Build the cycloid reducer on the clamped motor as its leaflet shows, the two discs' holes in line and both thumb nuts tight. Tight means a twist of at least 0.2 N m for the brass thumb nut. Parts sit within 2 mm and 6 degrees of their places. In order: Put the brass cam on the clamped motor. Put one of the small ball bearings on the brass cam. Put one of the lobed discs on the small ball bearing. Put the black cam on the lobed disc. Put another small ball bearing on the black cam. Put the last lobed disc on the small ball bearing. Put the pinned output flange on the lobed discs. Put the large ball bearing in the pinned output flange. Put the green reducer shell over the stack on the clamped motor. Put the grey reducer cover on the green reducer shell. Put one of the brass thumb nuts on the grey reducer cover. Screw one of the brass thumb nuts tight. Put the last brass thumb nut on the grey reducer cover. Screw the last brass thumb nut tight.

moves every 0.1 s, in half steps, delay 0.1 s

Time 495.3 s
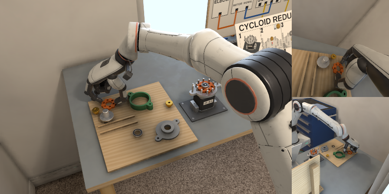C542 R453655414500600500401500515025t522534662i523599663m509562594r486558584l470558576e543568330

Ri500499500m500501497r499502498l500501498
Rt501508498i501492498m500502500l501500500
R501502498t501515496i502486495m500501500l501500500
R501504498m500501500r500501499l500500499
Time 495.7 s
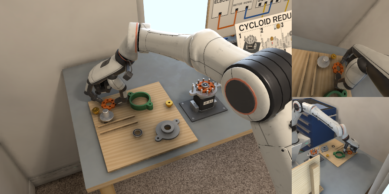C542 R453655414500600500401500515026t522533661i523599662m509563591r486560581l470559574e543568330

Rt502516494i503486494m500501499
R503506499m500501499r500501498
Rm500500499
R503506499t502515494i502486494m500500499
hold
Rt501514495i501488495
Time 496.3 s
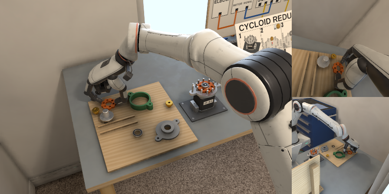C542 R453656414500600500401500515027t522533660i523599661m509564589r486561579l469559572e543568330

Rt501513496
Rt501514496
Rt501516495i502486495
hold
Rt502516495
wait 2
R503496499
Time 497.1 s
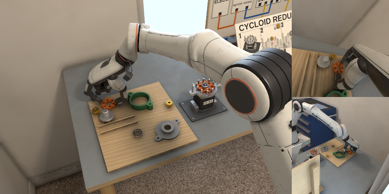C542 R453656414500600500401500515028t522533659i523599660m509564589r486561579l469559572e543568330

R505484498
R512466498
R520448498500502500500
R535440495
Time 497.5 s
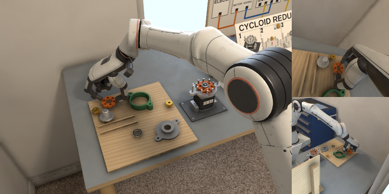C542 R455651414500600500401500516027t522533659i523599661m509564589r486561579l469559572e544567329

R551436493500502500500
R568434494500504500500
R583436494498508499500
R590442493498510499500
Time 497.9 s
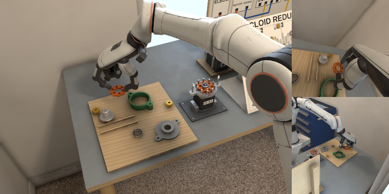C542 R467637413500600501402499519027t522533659i523599661m509564589r486561579l469559572e550561323

R593448492498510499500
R595454491498512499500
R601458493499516497500
R601464493497520497500
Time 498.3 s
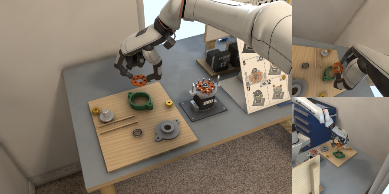C542 R490625412499600501404498529027t523533659i523599661m509564589r486561579l469559572e563553310

R602470491497522497500
R604474490499528497500
R606478491499532497500
R604486490499538497500
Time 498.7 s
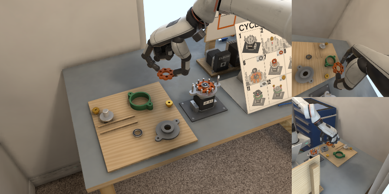C542 R509620410499600501411498545027t523533659i523599661m509564589r486561579l469559572e568550301

R606494491499546497500
R597504492499552497500
R583514494499554497500
R561522495499550497500
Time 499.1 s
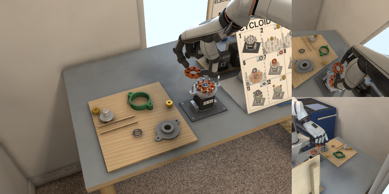C542 R530620409498600500433499574027t523533659i523599661m509564589r486561579l469559572e573549287

R541528496500544496500
R523532497502536496500
R512530498501526498500
R507526499501516498500
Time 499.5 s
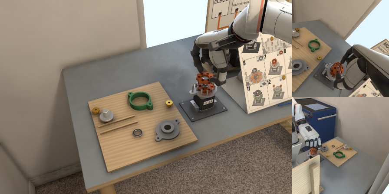C542 R538626408499600500458500591027t523533659i523599661m509564589r486561579l469559572e574549279

R503520499501508498500
hold
hold
R500500500501500498500
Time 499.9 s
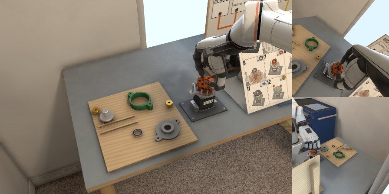C542 R539629408499600500464500593027t523533659i523599661m509564589r486561579l469559572e575549278

hold
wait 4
R501500498
R501504498500502500500
R500506500
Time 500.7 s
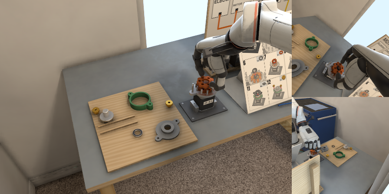C542 R539630408500600500464500593027t523533659i523599661m509564589r486561579l469559572e575549278

R500508500
R500506500
R500504500
Rt501516494i503486494
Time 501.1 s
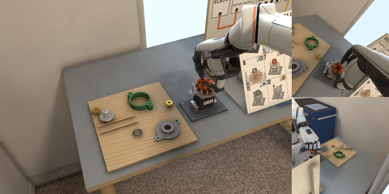C542 R539631408500600500464500593027t523533659i523599661m509564589r486561579l469559572e574549279

hold
hold
hold
hold
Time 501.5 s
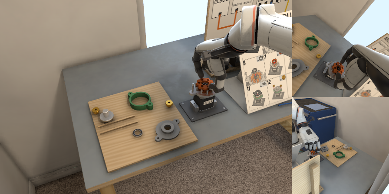C542 R539632408500600500464500593027t522533659i524600660m509564589r486561579l469559572e574549279

Rt500508497i501492497
Rt500500501i500499500
Rt499499502i499501502
Ri499502504
Rt497496507i499504507m500499502r500499501l500499501
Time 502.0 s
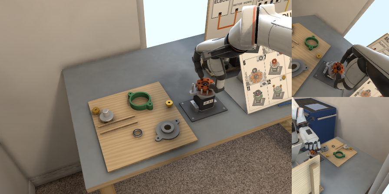C542 R539632408500600500464500593028t522533660i523600661m509564589r486561579l469559572e574549279

Rt497495507i499505506m500499507r500500505l501498505
Rt502494505i499503503m500499508r500498505l500499505
Rt501493502m500499507r500499503
Rt499493502r500499503l500500502
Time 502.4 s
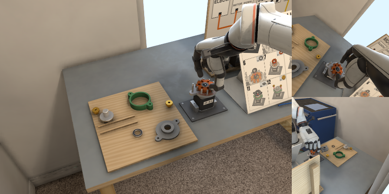C542 R539630409500600500464500593030t521532665i522605668m509563597r486559584l469557577e574549279

Rt498492502
Rt498492501r500500503l501499501
Rt500496500i500501500m500500502r500500503l501499503
Rt502500500m500500504r500498504l501498504
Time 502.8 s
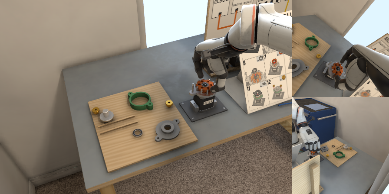C542 R539632408500600500464500593037t519525667i521605668m509562599r486558587l469557579e574549279

R499494497t502501502i500503503m500500505r500498504
R496488498i500503503r500500503l501500503
R484480497t500500502m500500502r500500503
R466476494t500499502m500500501
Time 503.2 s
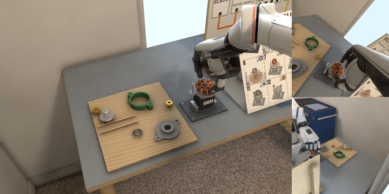C542 R538631408500600500464500593039t521525668i521609671m509562604r486557592l470555583e575549279

R444478489t501503494i501494490m500500501l500500501
R425482487t502511485i502489485
R408486487t502511487i502490488
R396492484t500501499i500500501
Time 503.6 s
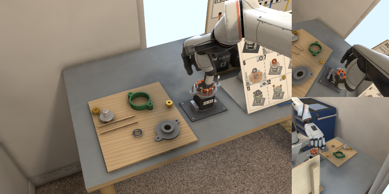C542 R524626406501600500465500594026t523533659i523600659m509562605r486557594l470556584e575549280

R394496483499498502500t501507497i502492496m500500497r500501497l501500497
R392502482t500499498i500499498m500500501r500501500l501500500
R392504484i500500497m500500501r500500501l500500501
R392508482t500499499i499502501
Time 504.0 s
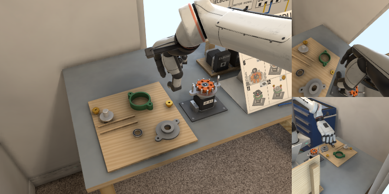C542 R504625403501600500464501593019t523538655i524594656m509562604r486557592l470556583e572548285

R392514482t501502500
R390520481
R394524483
R400528484
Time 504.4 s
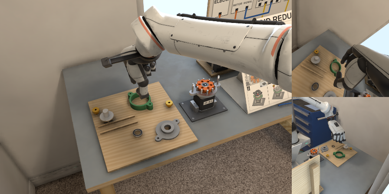C542 R480628399502600500464501593021t524537655i524596657m509562605r486557594l469556585e565550293

R415534485500498504500
R430540490
R447542492
R466540494
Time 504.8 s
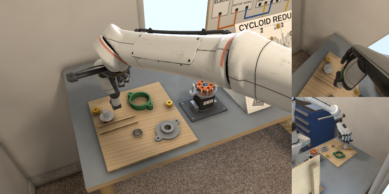C542 R461636396501600499464501593020t524538655i524596657m509562605r486557594l470556585e554552300

R482532497
R496522498
R503514499
hold
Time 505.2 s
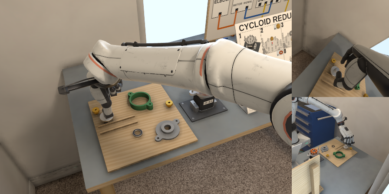C542 R455644395501600500464501593020t524538655i524596657m509562605r486557594l469556585e550554303

hold
hold
hold
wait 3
R504506500t500504500i501495500
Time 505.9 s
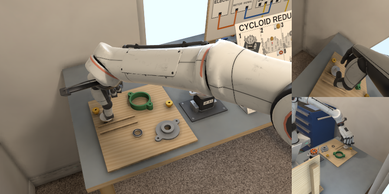C542 R455644395500600500464500593020t524538655i524596657m509562605r486557594l469556585e550554303

R506516501
R504528502
R502532501t500500499i500498499r500500499
R503526499t500507497i501492497m500500497r500501497l501500497
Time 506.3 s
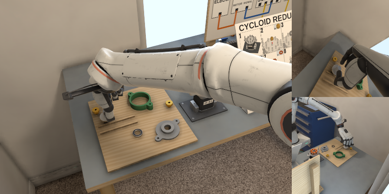C542 R456649395500600500464500593014t524541655i525592657m509562605r486557594l469556585e549554303

R503516499t500501500i500499500m499500500r499500500l501500500
R503506499t501504499i501495499m500500499r500500499l500500499
Rt500497501i499504501m500500502r500500502l500500501
R503498499t500498501i499503501r500500501l500500501
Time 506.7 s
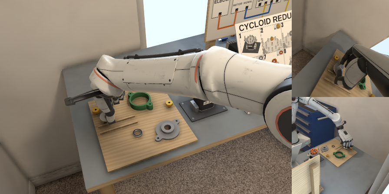C542 R456653395500600500464500593008t525545653i525587655m509562604r486557593l470556584e549555304

hold
hold
Rt500506500i501495500
hold
Ri500495500
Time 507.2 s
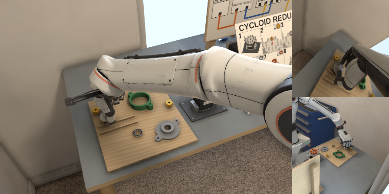C542 R456653395500600500464500593011t524544655i525590657m509562605r486557594l470556585e549555304

Rt500498500i500495500
Ri500499500
Rt501502498i501497498m500500499r500500499l501500499
Rt501507497i501494496m500500495r500500496l501500496
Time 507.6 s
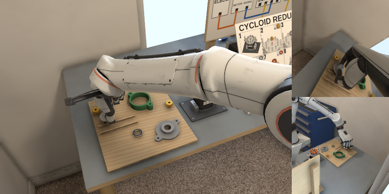C542 R456653395500600500464500593007t524545655i525585657m509562605r486557594l470556585e549555304

Rt501511496i502490495
Rm500500495r500500496l501501496
Rm500500496r500500496l501501496
Rm500500496r500500496
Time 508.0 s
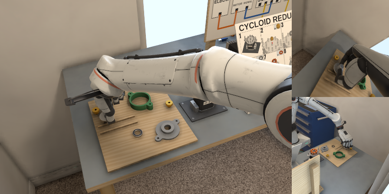C542 R456653395500600500464500593003t525548653i526583655m509562600r486557590l470556581e549555304

Rm500500496r500501496l500501497
Rm500500496r500501496l500501497
R503492499m500500496r500501496l500501497
R503484499m500500496r500501496l500501497
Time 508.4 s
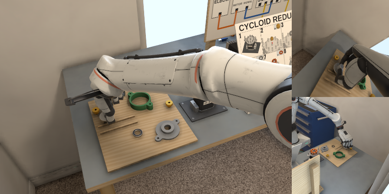C542 R456653395500600500464500593003t525548654i526583656m509562595r486558584l470558576e549555304

R506468501
R511452500m500501497r499502498l500501498
R523438503
R539428506
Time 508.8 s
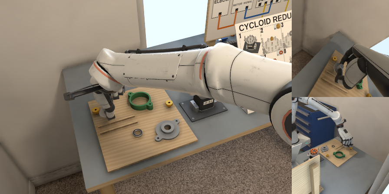C542 R457647395500600500464500593003t525549654i526583656m509562590r486559581l469559573e550554303

R557422509500498500500m500501499r500502499
R574424510
R589434512
R597444513
